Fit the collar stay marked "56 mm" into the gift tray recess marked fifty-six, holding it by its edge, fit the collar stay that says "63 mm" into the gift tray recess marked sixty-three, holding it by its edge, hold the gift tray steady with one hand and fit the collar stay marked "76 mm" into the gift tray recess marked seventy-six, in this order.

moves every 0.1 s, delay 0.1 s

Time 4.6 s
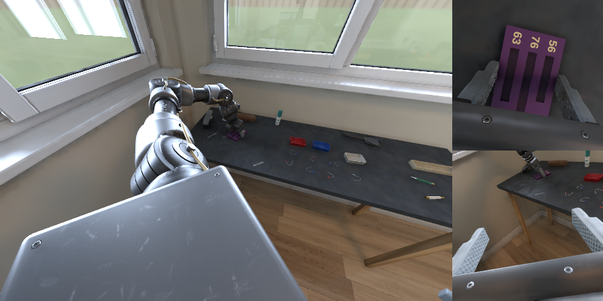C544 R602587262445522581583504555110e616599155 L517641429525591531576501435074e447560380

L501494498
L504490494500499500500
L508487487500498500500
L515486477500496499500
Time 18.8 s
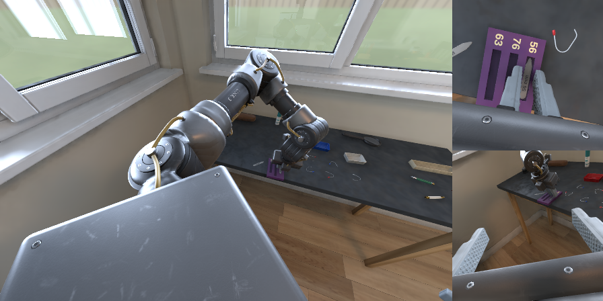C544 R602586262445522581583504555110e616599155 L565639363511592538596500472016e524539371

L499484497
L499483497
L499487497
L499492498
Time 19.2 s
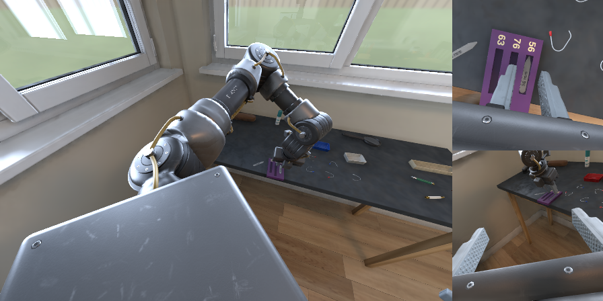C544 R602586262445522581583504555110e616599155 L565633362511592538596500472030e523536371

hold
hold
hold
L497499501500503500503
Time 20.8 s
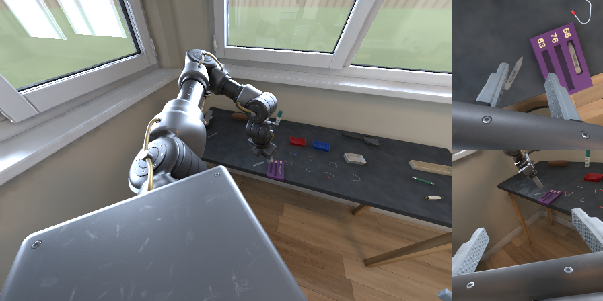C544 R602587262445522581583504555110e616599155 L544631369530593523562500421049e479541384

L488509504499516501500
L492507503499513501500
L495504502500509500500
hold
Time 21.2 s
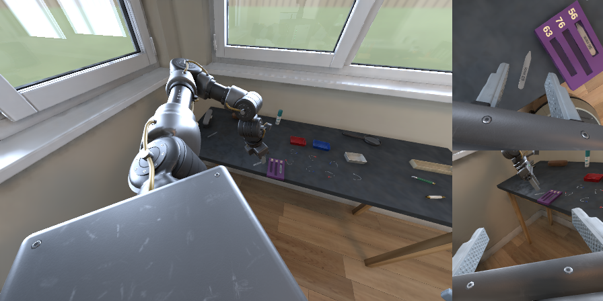C545 R602586262445522581583504555110e616599155 L540633371533593516545500411049e466547384

hold
hold
L502503500500500500481
L503507501500500500474
L504512502
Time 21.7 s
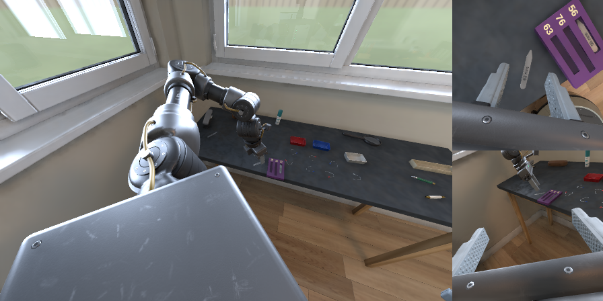C544 R602586262445522581583504555110e616599155 L540633371534593516543500410046e464548384

L505515502500501500490
L505516501
L503513500
L501509500
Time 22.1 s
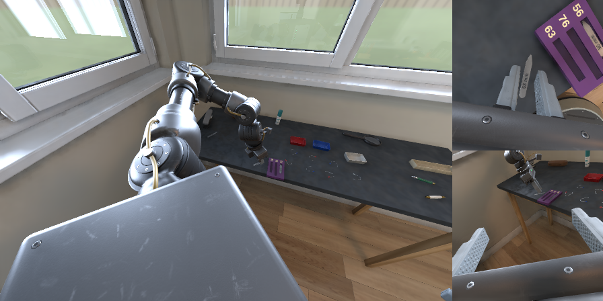C544 R602586262445522581583504555110e616599155 L542639372533593516542500409021e467550385

L500505501
L500503500
hold
hold
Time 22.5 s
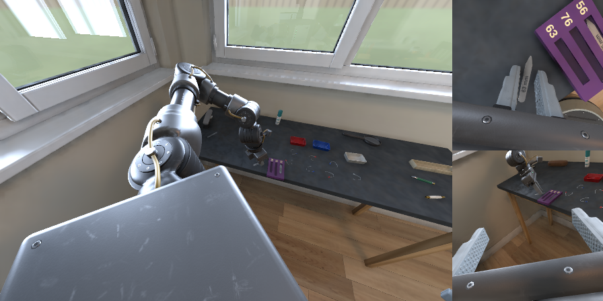C544 R602586262445522581583504555110e616599155 L542641372534593516542500409021e468551385

L500502500500500501480
hold
hold
hold
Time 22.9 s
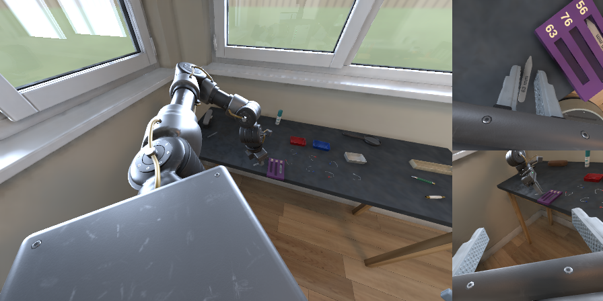C544 R602586262445522581583504555110e616599155 L543641372533593515542500409014e469550385

hold
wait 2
L499498500
L499494500499499500500
L501486500500497500500
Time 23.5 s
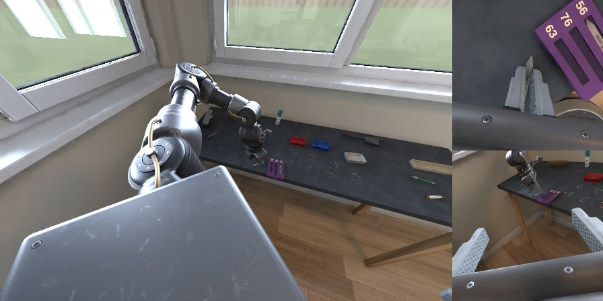C544 R602586262445522581583504555110e616599155 L542641372533593516542500409008e469550385

L503480498500494500500
L506478497500489500500
L507480496500485500500
L509483496500483500500
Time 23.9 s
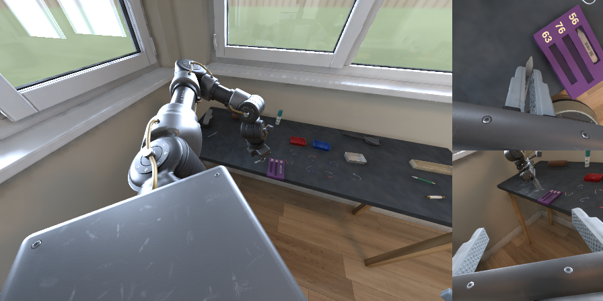C544 R602586262445522581583504555110e616599155 L543634371532593518549500413008e470547385

L511485494500482500500
L513490492500481501500
L514495491501481501500
L514500492500482500500
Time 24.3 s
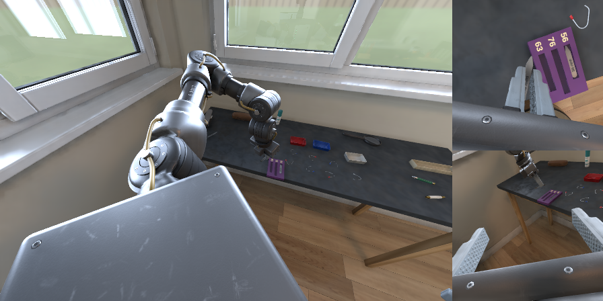C544 R602586262445522581583504555110e616599155 L548628369527593525569499428008e483541384

L512504493500482500500
L508506495500481500500
L506508496500481500500
L505508497500483500500e529494491
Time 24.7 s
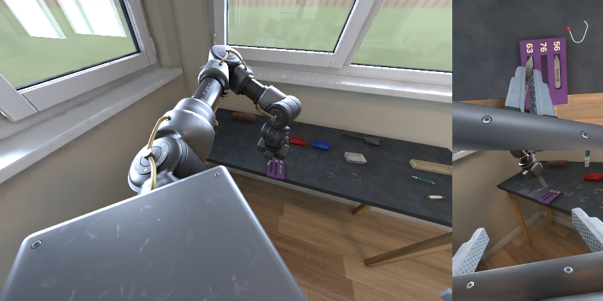C545 R602586262445522581583504555110e616599155 L552629366519593531586500448008e500538381

L504508496500484500500e528491490
L503505497500487500500e522491491
L501504498500491501500e513498495
L501501500e507500497
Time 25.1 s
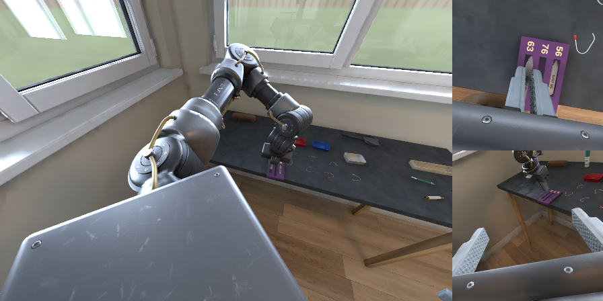C544 R602587262445522581583504555110e616599155 L554633365512593535595500469008e511537377

L500501500500499500500
L500500500
hold
hold
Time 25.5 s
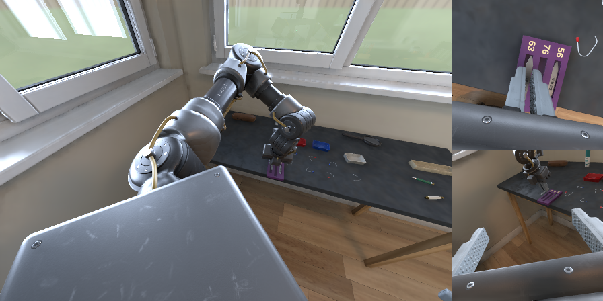C544 R602587262445522581583504555110e616599155 L554634365510593535596500472008e512537377

L500503500
L500506500
L500510500500499500500
L500511500
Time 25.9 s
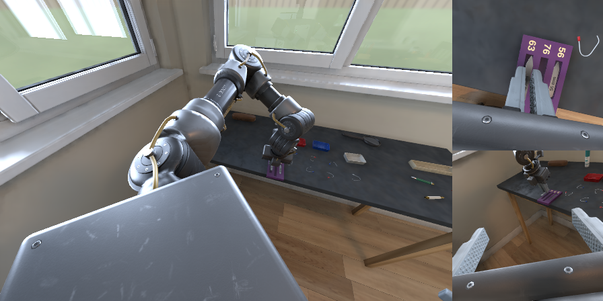C544 R602587262445522581583504555110e616599155 L554635365510593535596500472008e513538377

L500509500
L500506500
hold
hold
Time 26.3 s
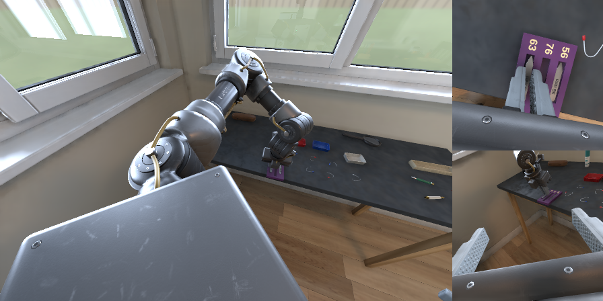C544 R602587262445522581583504555110e616599155 L554639365510593535596500473008e514540377

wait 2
L500500501
hold
L499501500
hold
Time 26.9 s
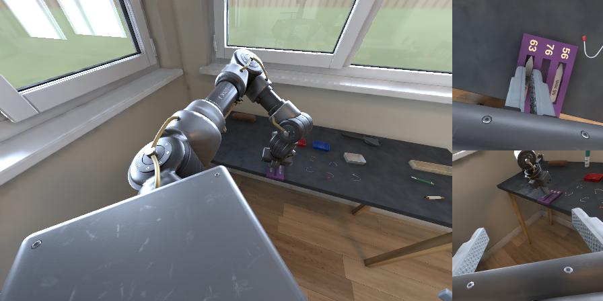C544 R602587262445522581583504555110e616599155 L554639365510593535596500473008e513541377

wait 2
L500499500500500500510
L500499500500500500508
hold
L500500500
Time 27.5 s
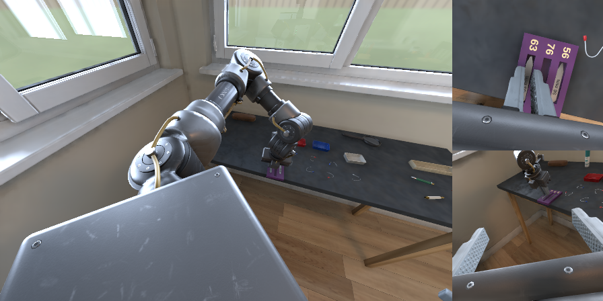C544 R602587262445522581583504555110e616599155 L554639365510593535596500473017e513541377

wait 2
L500498500500500500509
L500495499
L499490498500500500513
L499485497
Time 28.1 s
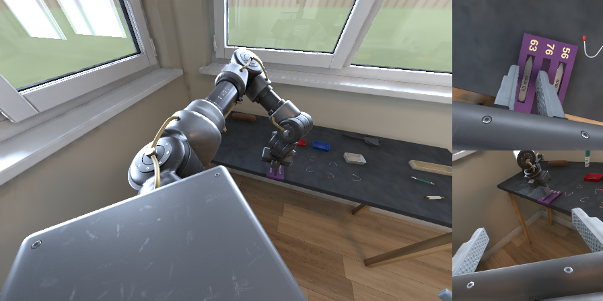C544 R602587262445522581583504555110e616599155 L554638365510593535596500473025e513540377

L499483497
L499486497
L499492498
hold
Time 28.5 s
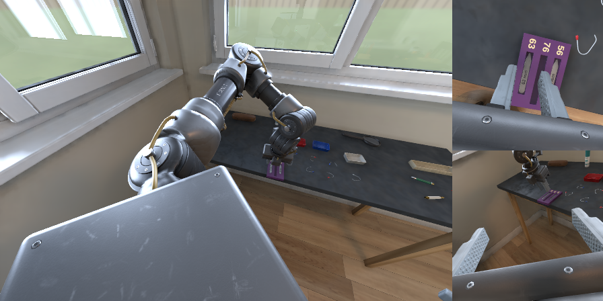C544 R602587262445522581583504555110e616599155 L554632364510593535596500473030e512536377

L500499500
hold
hold
R496503506500502500500 L495499505500501500503
R492507514500504500500 L488497511500502500505
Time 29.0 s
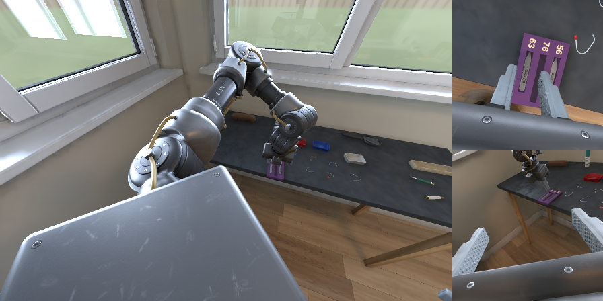C544 R602587262445522581583504555110e616599155 L554631364510593535596500473030e512536376

R484513526500507500500 L476495520500504500500e461499513
R479517535500510499496 L467493527501506500507e445501516
R475520542500512499500 L461495532501508499500e430508516
R475521544500513499495 L459497535501508499500e422516513
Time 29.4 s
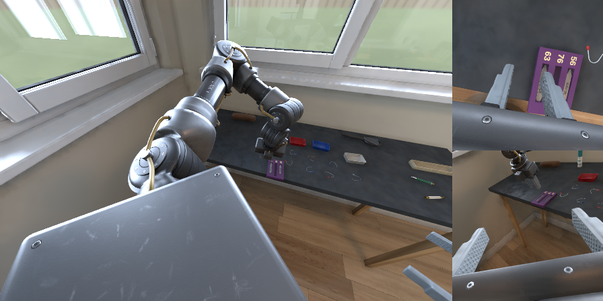C544 R597591271453522585588504548110e613606160 L545629371512593535595500468037e498536381

R474522545500513499500 L458499536500508500500e419520507
R474523545500514499500 L459499536500508500504
R474523545501514499500 L459500535501509500500
R475522544501514500500 L459500534501509500500
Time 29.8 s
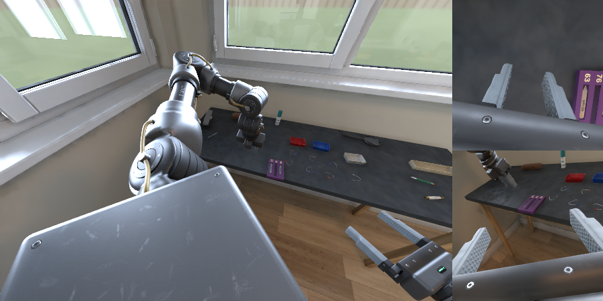C545 R587600289469522592595503532105e605618173 L529629385516593533590500457041e466544384

R475522545500513500500 L458500535501508500500
R475523544500513499496 L459500535501508500504
R475523544500514499500 L458500535501508500500e449525477
R474524544499514499495 L458500535501509500500e457514477
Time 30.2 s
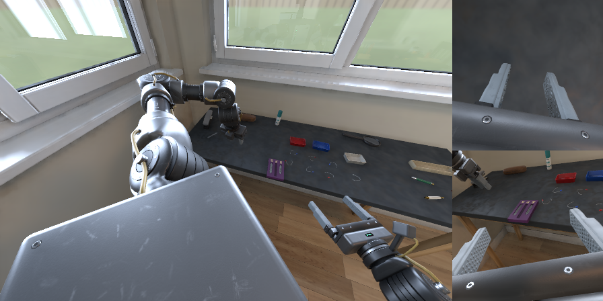C545 R577609307486522597599502514104e590630188 L512629399520593532585500447045e439558377

R475522543499513499500 L458499535501509500500e465505479
R476522541500513499500e446515529 L461499533501508500500e471504481
R485514526e484501515 L476499521
R494507510500504500500e521489503 L491500508501502500503
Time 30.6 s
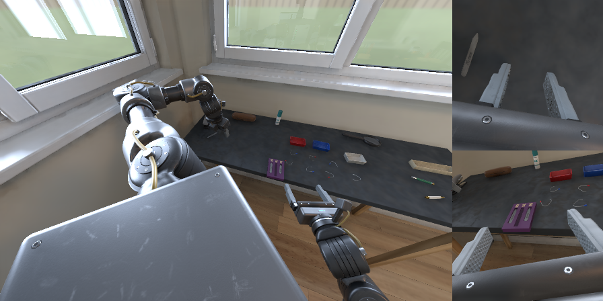C545 R566618325503522597600501496099e567639202 L495629413525592530578499437045e424561368

Re542482498 L501499501
Re544477499
Re543474502
Re540471504
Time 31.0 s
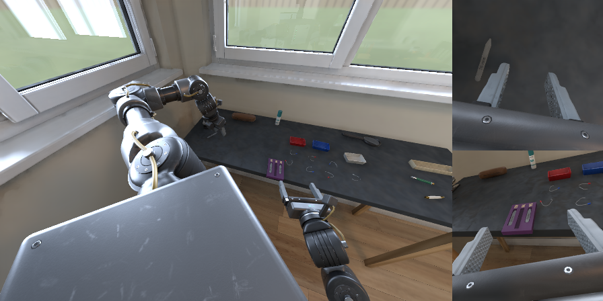C544 R564620328507522597600502493099e578633203 L493629415525592530576500436048e421562367

Re538470506
R500501501500501500500e532470510 L499499501
R492509514500505499500e503486523 L487501510500503500500
R482517530500509499500 L474503522500506500503
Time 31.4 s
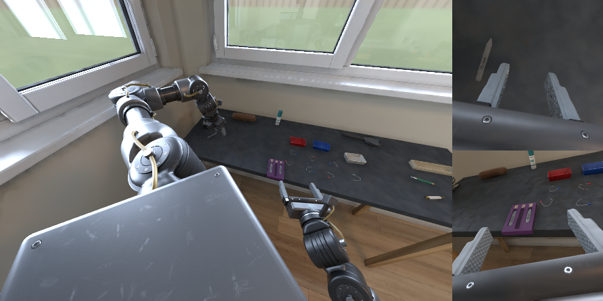C544 R565620328507522597600502492099e594621205 L493629415525592530576500436048e422562367

R475524538499511499500 L468509526500507499500
R477527537499512499500 L472512524501507499500
R484523526500510499500 L481512516501506500500
R490517516500507500500e474501521 L489508509501504500500
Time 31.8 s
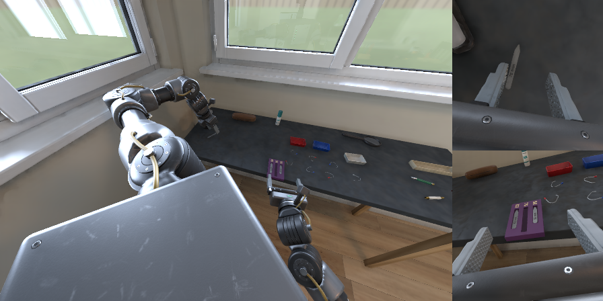C545 R557628341521523595598500479099e580624220 L482632424528592528571499429051e419563364

R496509507e489498512 L495504503
R498504503e497498506 L498501501500501500500
hold
R500500500500500500500
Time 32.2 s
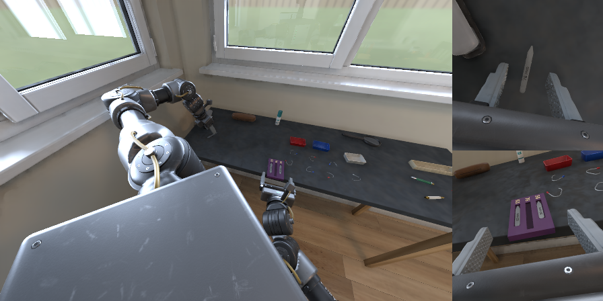C545 R555633345527523594596500473099e573623226 L479634427530592527568500426051e418563364

hold
hold
R500501503499500500493 L502502500500500500479
R501502505498500501500e503493507 L503505501
R501502505e508488508
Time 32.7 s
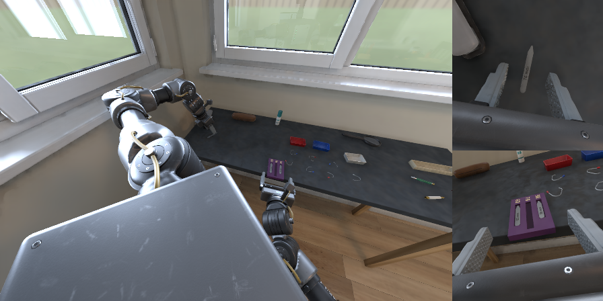C544 R555633346527523594596500473099e573623226 L479634427530592527567500426051e418563364

R501501502e512485508
R501501501499500500496e512486508 L500501500501500500493
R502503505497500500500e506489508 L502506501
R503507511495500501500e499493509 L504512503500499500500
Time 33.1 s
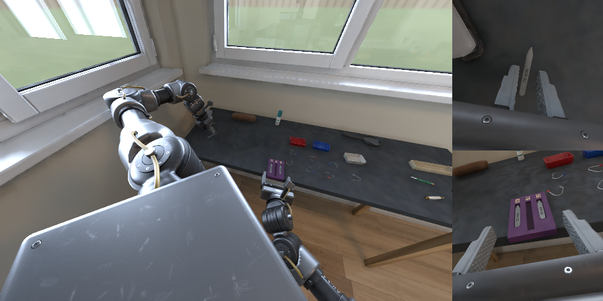C544 R555634347527525593596500473088e577618230 L480636427529592527567500426023e418563364

R503505511e500492509 L504510503
R501503505498500501500e506489508 L502505501
Re509486507
R501503501 L501502499
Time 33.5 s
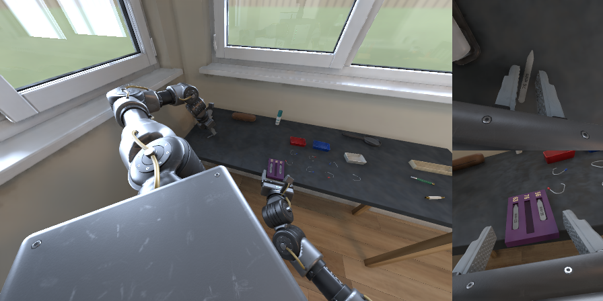C545 R556636350526529592596500472088e577614233 L481639428529592527568500427023e420563365

R502509504498500500500 L502508501
R501511504498500501500 L501510501
R500507502 L501507501
R500503500
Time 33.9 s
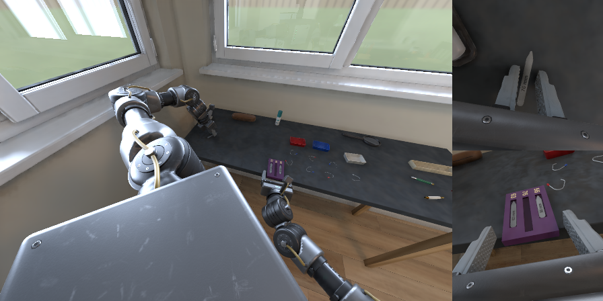C545 R556639352526531591596500472088e577613234 L481642428529592527568500427023e421563366

hold
hold
R500500500500500500481
hold
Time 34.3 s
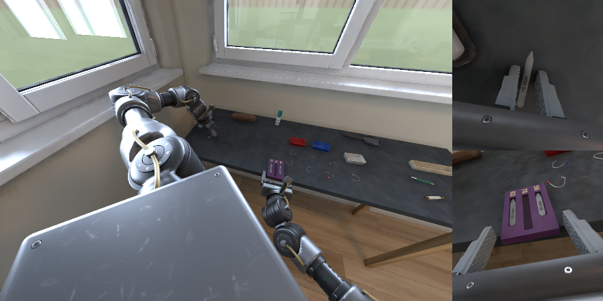C544 R556640352526531591596500472088e577613234 L482642428529592527568500427023e421563366

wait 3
R500500500500500500495
hold
hold
L500502499500500500478
hold
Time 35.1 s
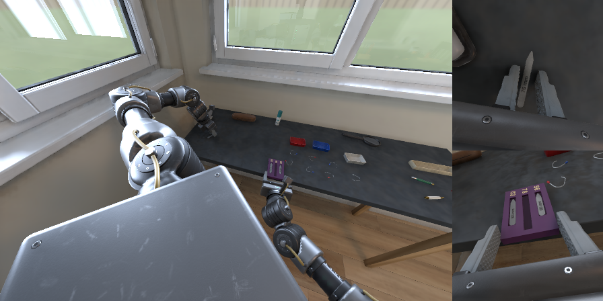C544 R556640352526531591596500472074e577613235 L482642428529592527568500427023e421563366

hold
L499502500
hold
hold
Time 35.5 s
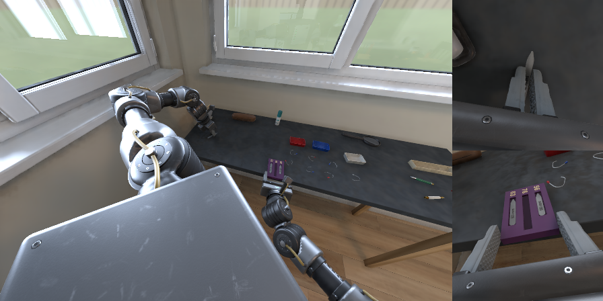C544 R556640352526531591596500472074e577613235 L482642428529592527568500427008e421563366

L499500500
L500496500e500503500
L503489498e499503499
L509479493500498500500
L517473486500496500500
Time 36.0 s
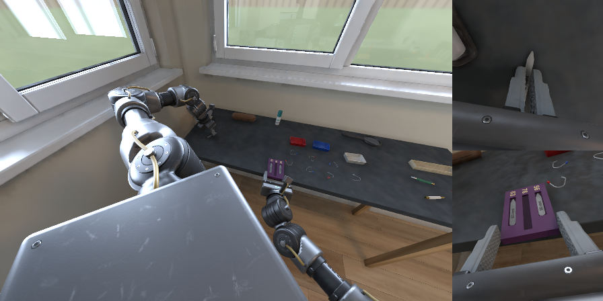C545 R556639352526531591596500472074e577613234 L482640428529592527568500427008e420563366

L527473477500495500500
L535478470500494500500
L540486465500492501500
L543493463500492500500
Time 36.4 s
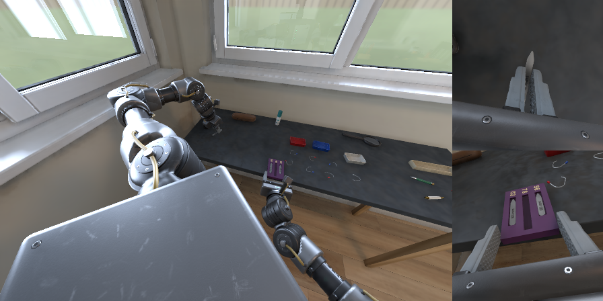C544 R556640352526531591596500472074e577613235 L491631420528591530573500431008e422562367

L545498463500492500500
L545499462499492500500
L545500461499492500500
L545500461499492500500
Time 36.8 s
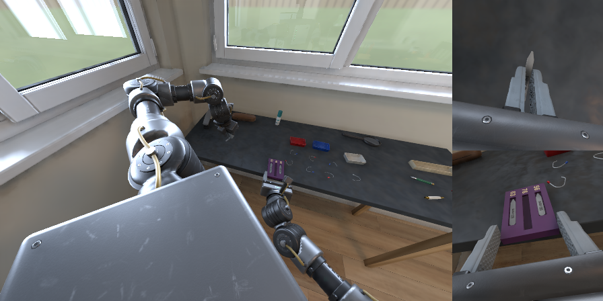C545 R556640352526531591596500472074e577613234 L509629405523591533580501440008e434557375

L544500461499492500500
L544500462500492500500e570483517
L544500462500492500500e578476512
Re502498501 L546499461500492500500e586467505
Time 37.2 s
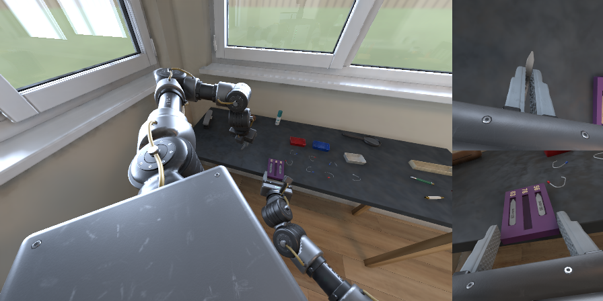C545 R556640352526531591596500472074e577613234 L527629389520592535586500450008e458552383

L545499461499491500500e590463495
L543500463499491500500e586467487
L540502465500492500500e579476481
L535505468500492500500e570483477
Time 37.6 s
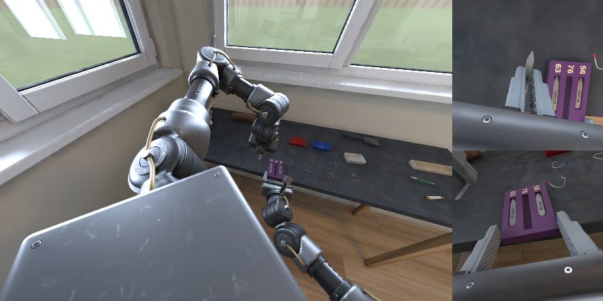C544 R556640352526531591596500472074e577612235 L545629374516592537592500460008e493538382

L528509474500492500500e557492478
L522510481499493500500e540499483
L514509488499495500500
L508506493
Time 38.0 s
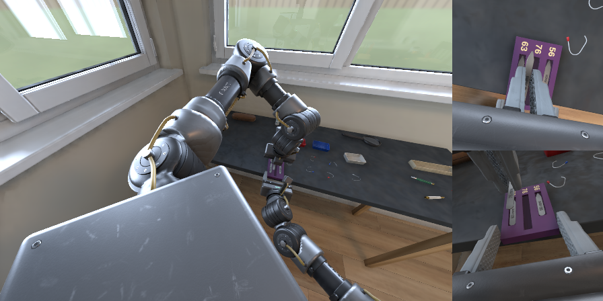C544 R556639352526531591596500472074e577612235 L557632364511592538596501470008e517534374

L502503497500499500500
hold
hold
L500503500
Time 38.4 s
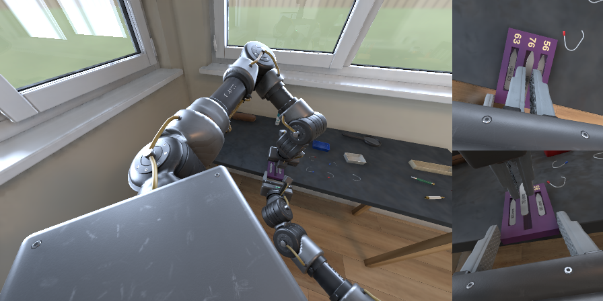C544 R556639352526531591596500472074e578612235 L559633362510592538596501473008e521535372

L500507500
L500511501
L499512501
L499510501500501500500
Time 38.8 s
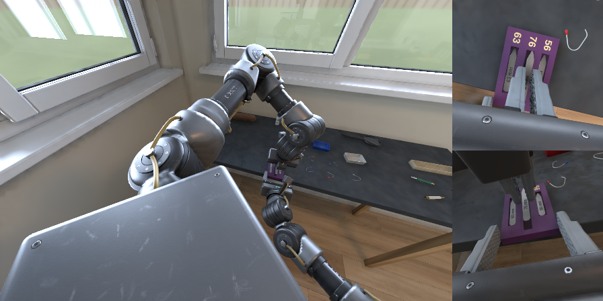C544 R556639352526531591596500472074e578612235 L559636362510592538596501473008e521537373

L500506500
hold
hold
hold
